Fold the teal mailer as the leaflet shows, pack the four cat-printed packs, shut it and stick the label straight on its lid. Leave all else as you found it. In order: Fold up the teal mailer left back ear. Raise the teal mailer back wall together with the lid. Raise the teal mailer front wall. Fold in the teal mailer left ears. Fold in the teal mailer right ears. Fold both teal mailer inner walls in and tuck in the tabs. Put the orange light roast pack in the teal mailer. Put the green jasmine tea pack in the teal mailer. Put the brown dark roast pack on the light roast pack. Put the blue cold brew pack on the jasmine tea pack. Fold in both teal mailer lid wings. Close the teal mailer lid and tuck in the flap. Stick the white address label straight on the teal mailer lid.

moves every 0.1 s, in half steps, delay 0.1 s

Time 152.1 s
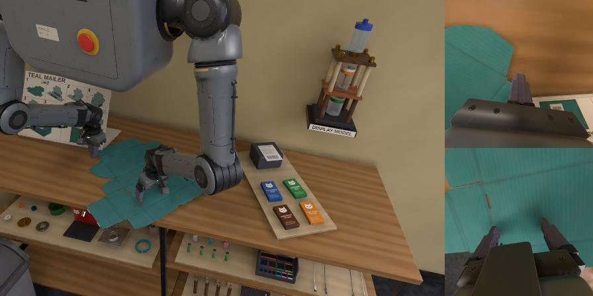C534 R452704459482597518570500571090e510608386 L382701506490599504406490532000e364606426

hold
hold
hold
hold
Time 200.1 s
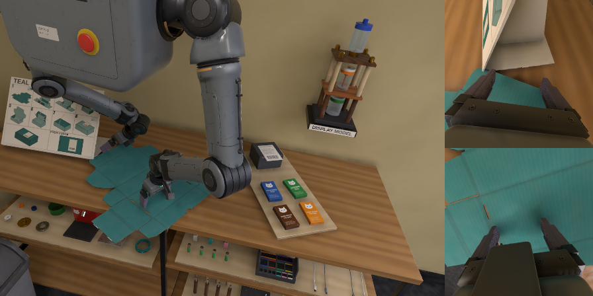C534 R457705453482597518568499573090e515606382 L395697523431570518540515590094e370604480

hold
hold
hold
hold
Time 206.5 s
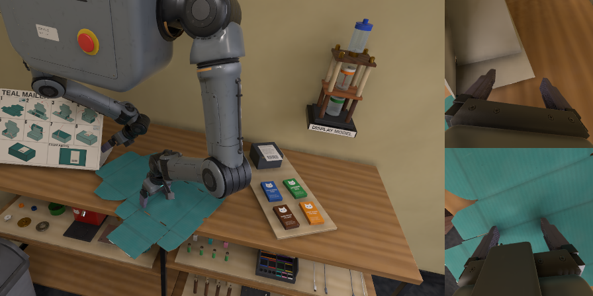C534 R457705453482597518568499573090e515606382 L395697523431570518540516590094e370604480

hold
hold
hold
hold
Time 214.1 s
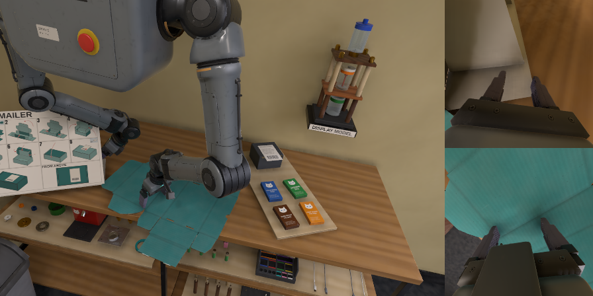C534 R456705453481597517567500575090e515606382 L386701500430570488498515599054e366608464

hold
hold
hold
hold
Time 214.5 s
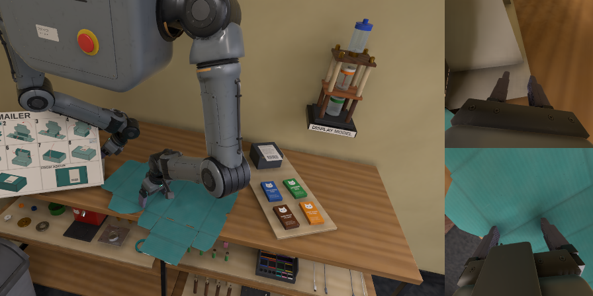C534 R456705454480597517566500575090e515606382 L385699500429570488498515599040e366608463

hold
hold
hold
hold
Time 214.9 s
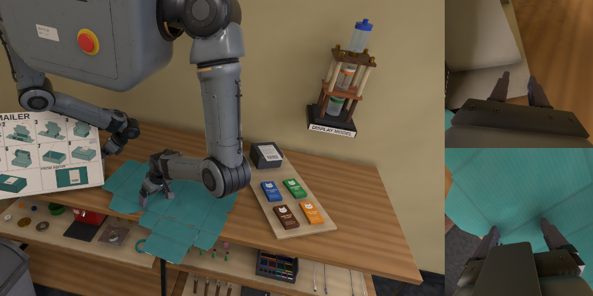C534 R456705454481597517566500575090e515606382 L386699500429570488498515599040e366608463

hold
hold
hold
hold
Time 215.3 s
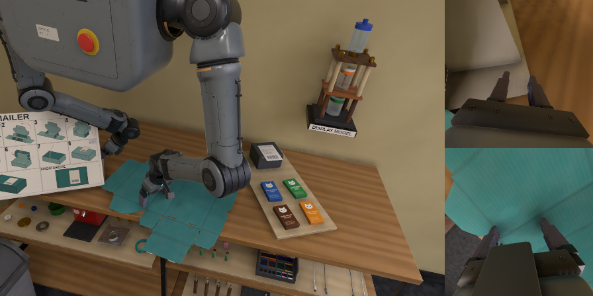C534 R456705454481597517566500575090e515606382 L385699501429570488498515599040e366608464

hold
hold
hold
hold
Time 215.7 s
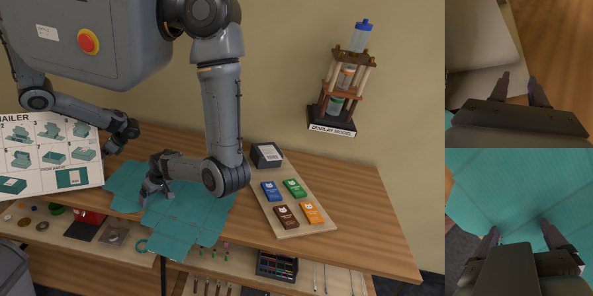C534 R456705454481597517566500575090e515606382 L386699500429570488498515599040e366608464

hold
hold
hold
hold
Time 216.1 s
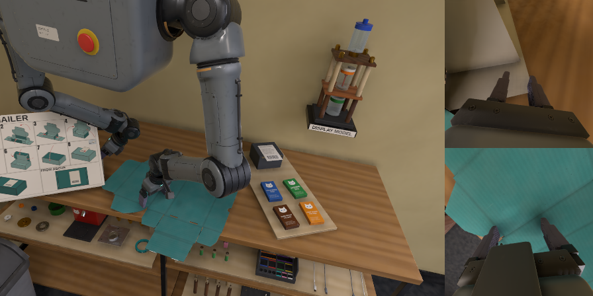C534 R456705454481597517566500575090e515606382 L386699500429570488498515599040e366608464

L500500500
hold
hold
hold
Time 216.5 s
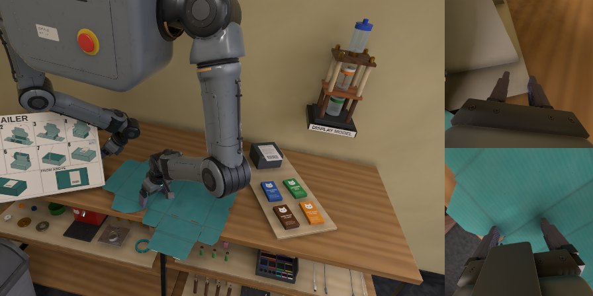C534 R456705454481597517566500575090e515606382 L386699500430570488498515599040e366608464

hold
hold
hold
hold
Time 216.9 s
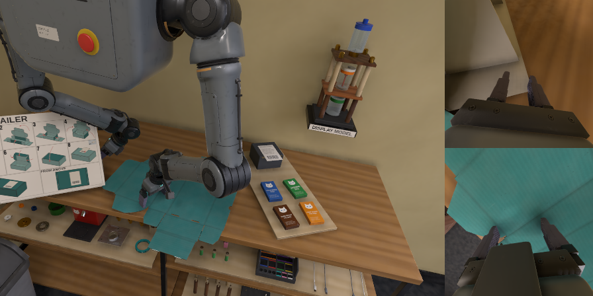C534 R456705454481597517566500575090e515606382 L386699501430570488498515599040e366608464

hold
hold
hold
hold
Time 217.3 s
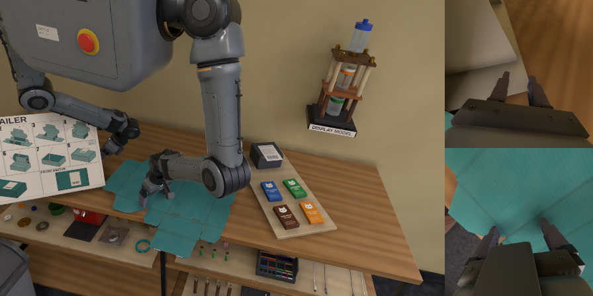C534 R456705454481597517566500575090e515606382 L386699501430570488498515599040e366608464

hold
hold
hold
hold
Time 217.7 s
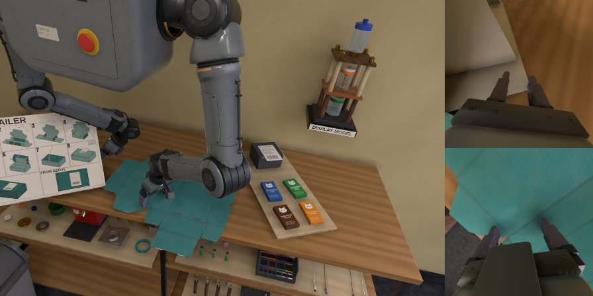C534 R456705454481597517566500575090e515606382 L386699501430570488498515599040e366608464

hold
hold
hold
hold
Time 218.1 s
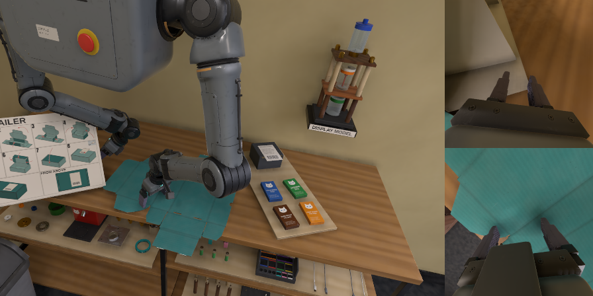C534 R456705454481597517566500575090e515606382 L386699501430570488498515599040e366608464

hold
hold
hold
hold
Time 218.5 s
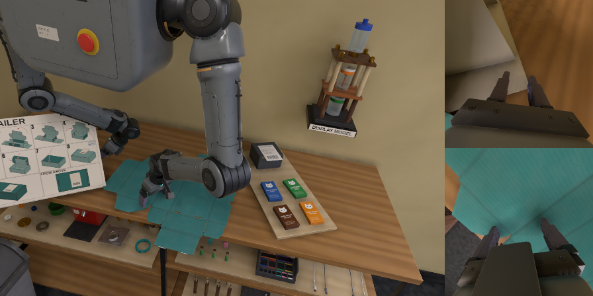C534 R456705454481597517566500575090e515606382 L386699500430570488498515599040e366608464

hold
hold
hold
hold
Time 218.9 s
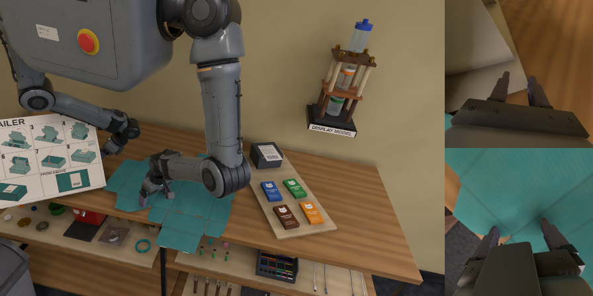C534 R456705454481597517566500575090e515606382 L386699501430570488498515599040e366608464

hold
hold
hold
hold
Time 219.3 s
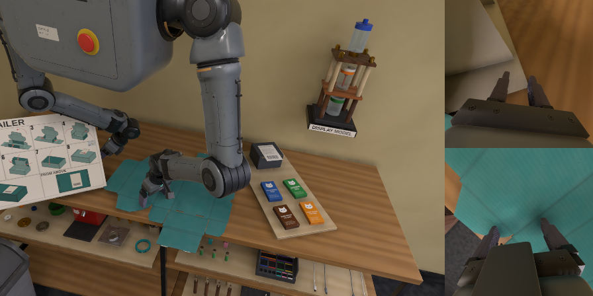C534 R456705454481597517566500575090e515606382 L386699500429570488498515599040e366608464

hold
hold
hold
hold
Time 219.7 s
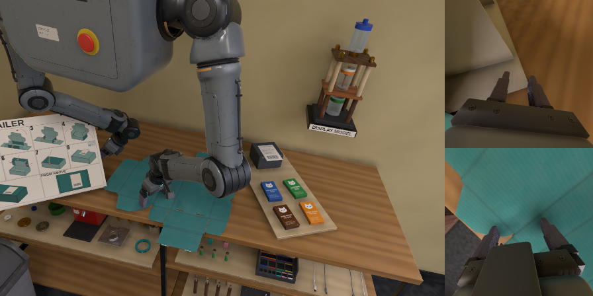C534 R456705454481597517567500575090e515606382 L386699501430570488498515599040e366608464

hold
hold
hold
hold
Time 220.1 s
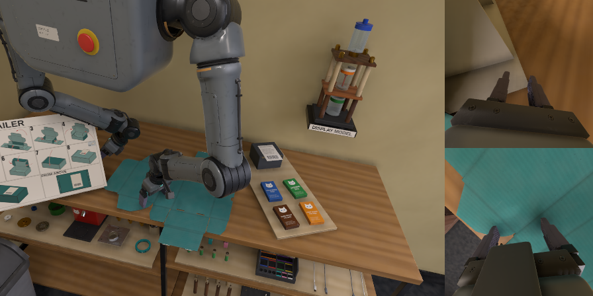C534 R456705454481597517566500575090e515606382 L386699501429570488498515599040e366608464

hold
hold
hold
hold
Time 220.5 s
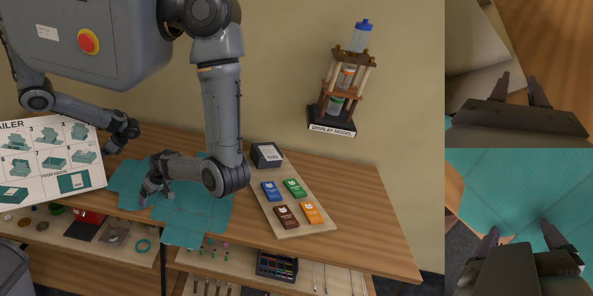C534 R456705454481597517567500575090e515606382 L386699500429570488498515599040e366608464

hold
hold
R500502500
hold
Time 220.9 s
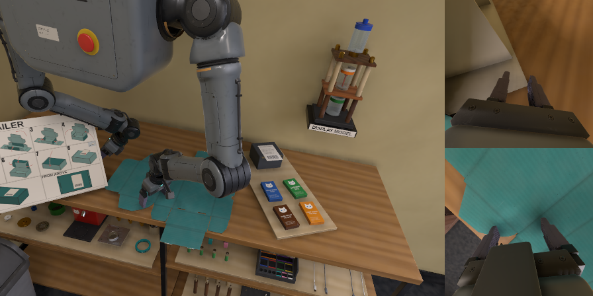C534 R456705454481597517567500575090e515606382 L386699501430570488498515599040e366608464

hold
hold
hold
hold
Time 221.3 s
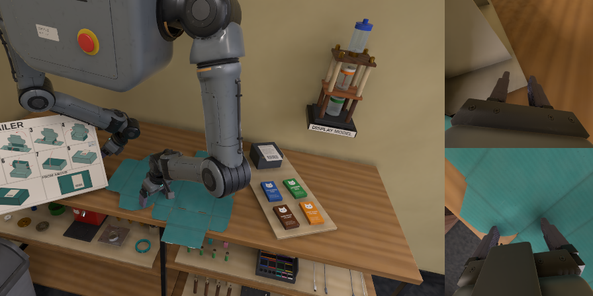C534 R456705454481597517566500575090e515606382 L386699500429570488498515599040e366608464

hold
hold
hold
hold
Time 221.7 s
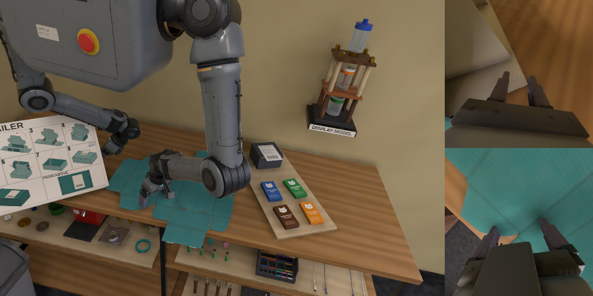C534 R456705454481597517567500575090e515606382 L386699500429570488498515599040e366608464

hold
hold
hold
hold
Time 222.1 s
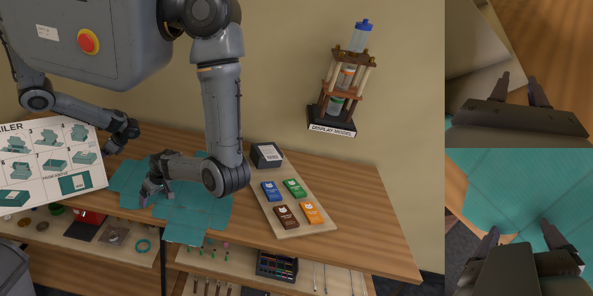C534 R456705454481597517566500575090e515606382 L386699501430570488498515599040e366608464

hold
hold
hold
hold
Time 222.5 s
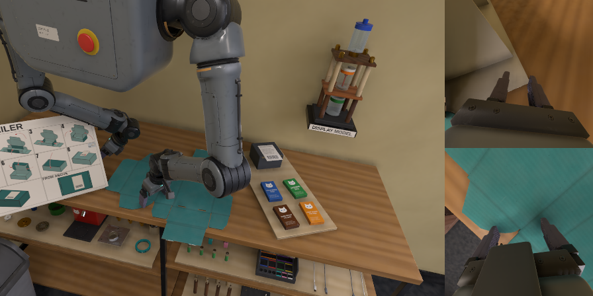C534 R456705454481597517567500575090e515606382 L386699500429570488498515599040e366608464

hold
hold
hold
hold
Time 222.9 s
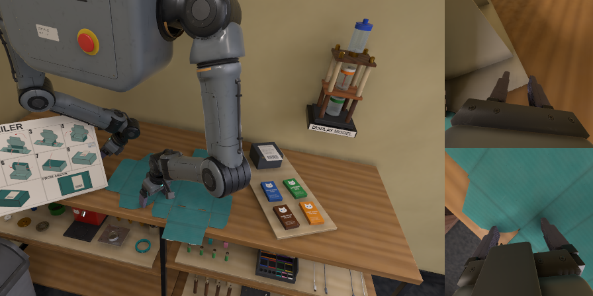C534 R456705454481597517567500575090e515606382 L386699500429570488498515599040e366608464

hold
hold
hold
hold
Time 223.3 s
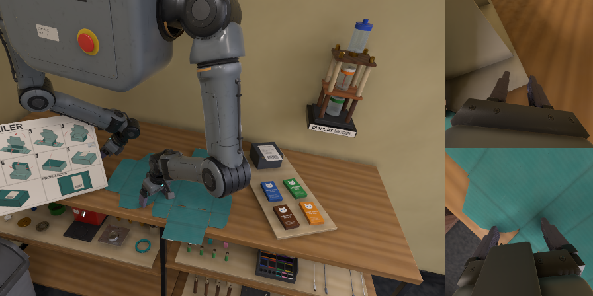C534 R456705454481597517567500575090e515606382 L386699500429570488498515599040e366608464

Le500498508
R500498504 L506494502500500500520e504500510
R506484518 L530470505e507496522
R513474540 L556444511
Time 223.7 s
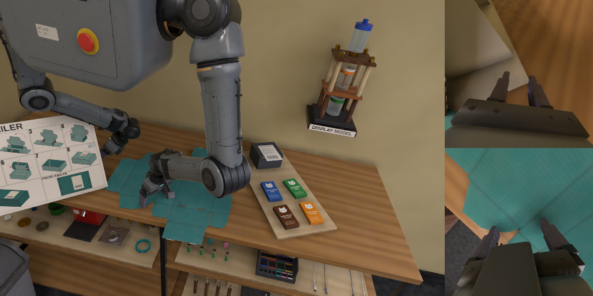C534 R456704454481597517567500575090e515606382 L386699501429570488498515599040e367608464

R524482561 L582412512
R526500573 L592400512500500496523
R524514561 L554440513500500498500
R511520536 L512482506
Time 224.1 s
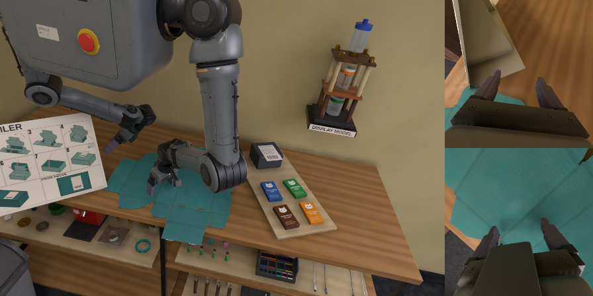C534 R461702468481597517567500575090e513608388 L402682504430571489499515599080e369606471

R502514512 L498498498
hold
hold
hold
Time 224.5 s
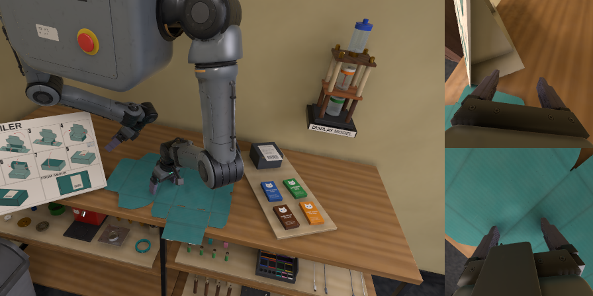C534 R462704471480597517567500575090e512609392 L402682504430570488499515599080e369606472

hold
hold
hold
hold
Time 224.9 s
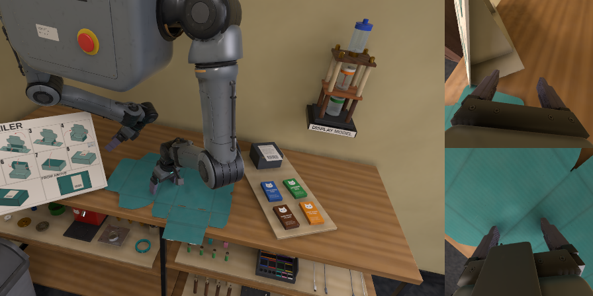C534 R462704471481597517567500575090e512609392 L402682504430570488499515599080e369606472

hold
hold
hold
hold
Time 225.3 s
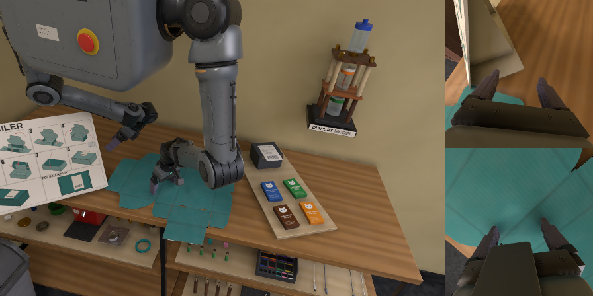C534 R462704471481597517567500575090e512609392 L402682504430570488499515599080e369606472

hold
R500502500
hold
hold
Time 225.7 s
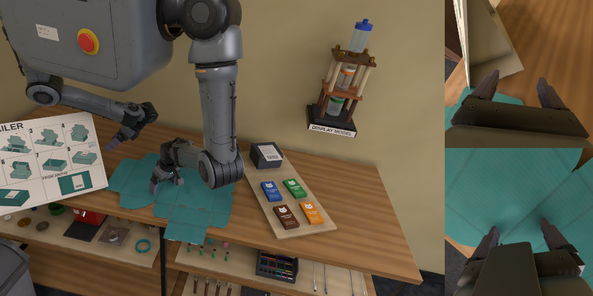C534 R462704471481597517567500575090e512609392 L402682504430570488499515599080e369606472

hold
hold
hold
hold
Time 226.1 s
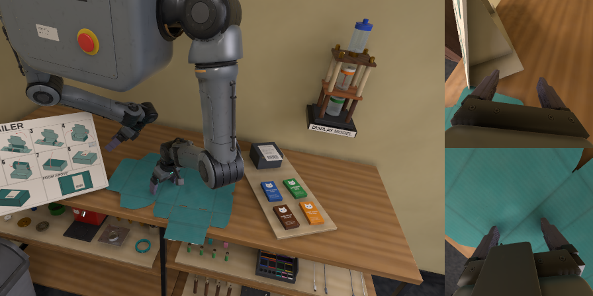C534 R462704471481597517567500575090e512609392 L402682504430570488499515599080e369606472

hold
hold
hold
hold
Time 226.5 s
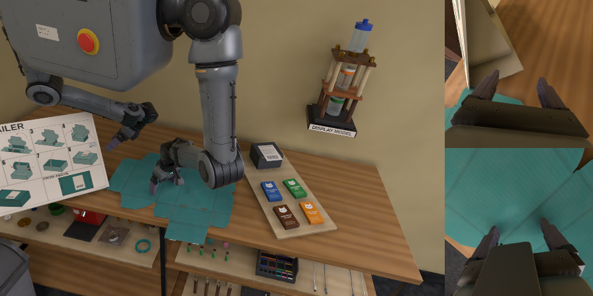C534 R462704471481597517567500575090e512609392 L402682504430570488499515599080e369606472

hold
hold
hold
hold
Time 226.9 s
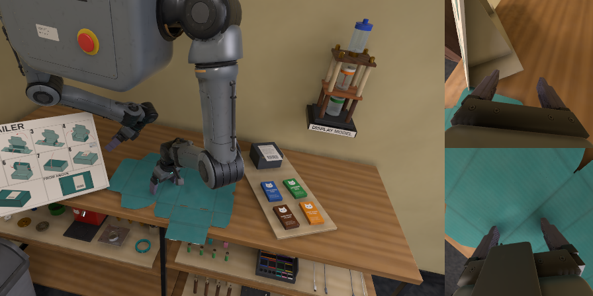C534 R462704471481597517567500575090e512609392 L402682504430570488499515599080e369606472

hold
hold
hold
hold
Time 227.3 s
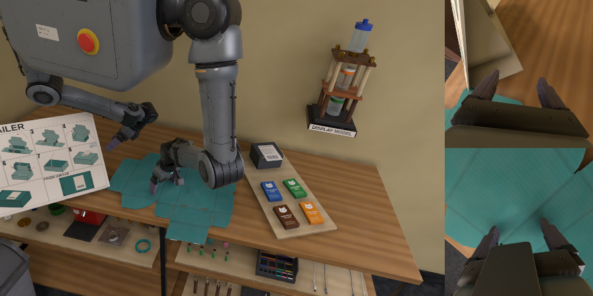C534 R462704471481597517567500575090e512609392 L402682504430570488499515599080e369606472

hold
hold
hold
hold
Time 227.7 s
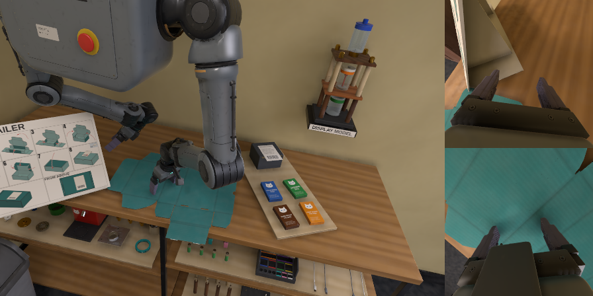C534 R462704471481597517567500575090e512609392 L402682504430570488499515599080e369606472

hold
hold
hold
hold
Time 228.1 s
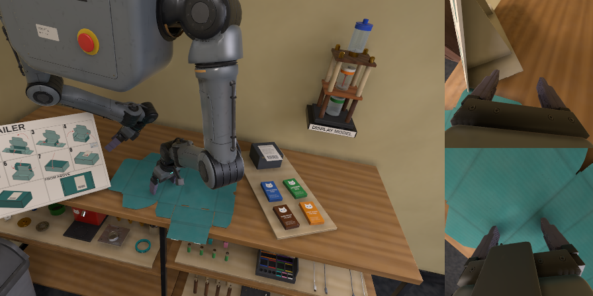C534 R462704471481597517567500575090e512609392 L402682504430570488499515599080e369606472

hold
R500512500 L513468532517506480500
R500520500 L526436563535512459500
R500522500 L526422575541512455500
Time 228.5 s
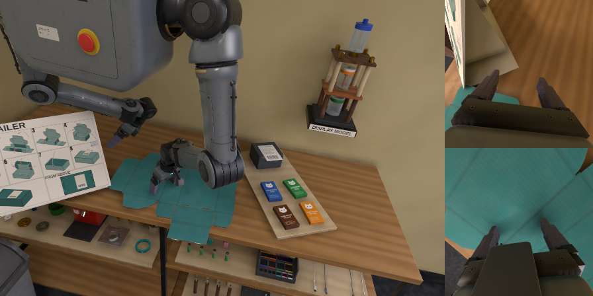C534 R462705471480597517567500575090e512609392 L405677509438578497503506600080e366605473

R498524500 L528424571539512455500
R498524500 L530422573541514455500
L528422573541514455500
R500524506500504502500 L528424573541514453500
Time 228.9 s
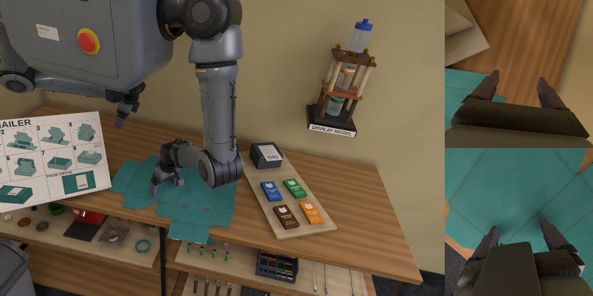C534 R462705471481597517566500575090e512609393 L411660525469591529509472596080e349599475

R500524514500508502500 L528424573541514453500
R499524526500512500500 L530422573541514455500
R497524540502516500500 L528426571539514459500
R493524554504522502500 L513454548525508473500
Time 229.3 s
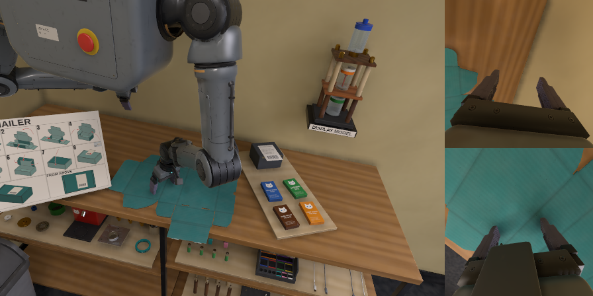C534 R462705473483597516570500571088e510609394 L418643541504582557503443582080e341598464

R488524566504526504500
R482524572504526504500 L496496508
R476524577504528504500
R470524573504528504500
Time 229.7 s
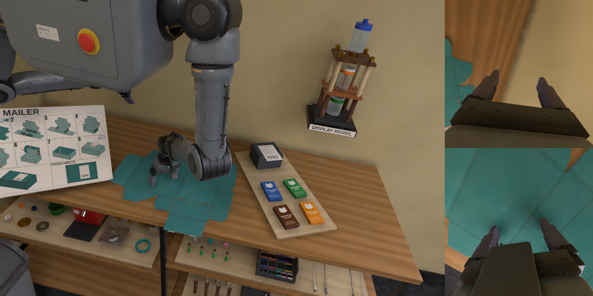C534 R460705484486597519581500559090e505611401 L419639545512577563500436577080e342600455

R466524573504528504500
R500500500500500500500
hold
hold
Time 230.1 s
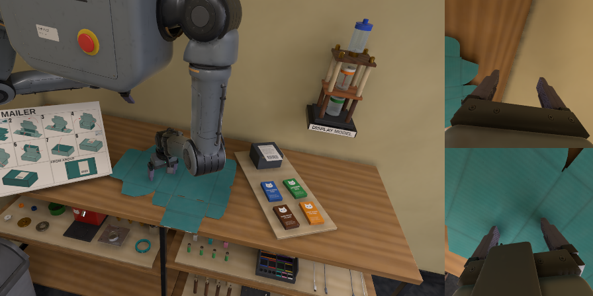C534 R458704489488597519584500554090e501611405 L419639545512577563500436577080e342600455

hold
R498506500
hold
hold
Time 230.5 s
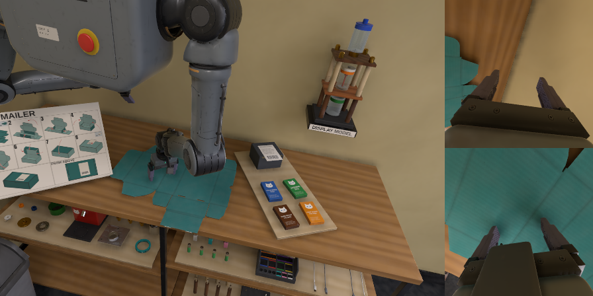C534 R458704488487597520584500554090e501611405 L419639545512577563500436577080e342600455

hold
hold
hold
hold
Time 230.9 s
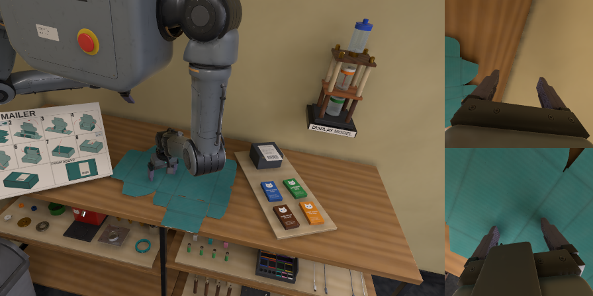C534 R458704488487597520584500554090e501611405 L419639545512577563500436577080e342600455

hold
hold
hold
hold
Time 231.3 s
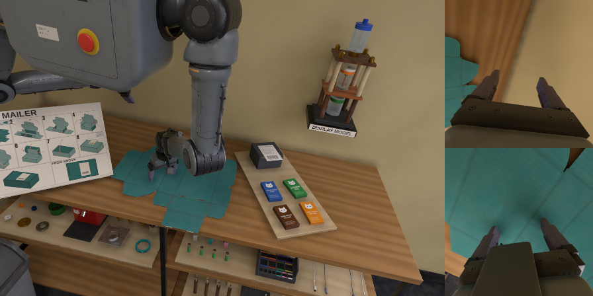C534 R458704488487597520584500554090e501611405 L419639545512577563500436577080e342600455

hold
hold
hold
hold
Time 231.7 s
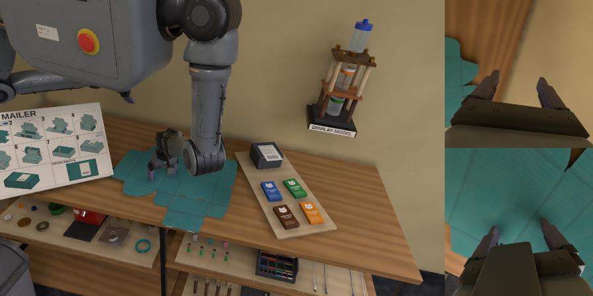C534 R458704488487597520584500554090e501611405 L419639545512577563500436577080e342600455

hold
hold
hold
hold
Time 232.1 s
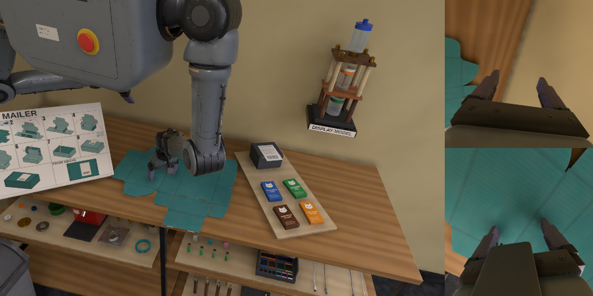C534 R458704488487597520584500554090e501611405 L419639545512577563500436577080e342600455

hold
hold
hold
hold
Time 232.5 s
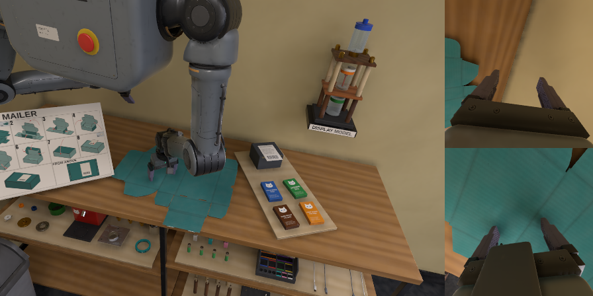C534 R458704488487597520584500554090e501611405 L419639545512577563500436577080e342600455

hold
hold
hold
hold
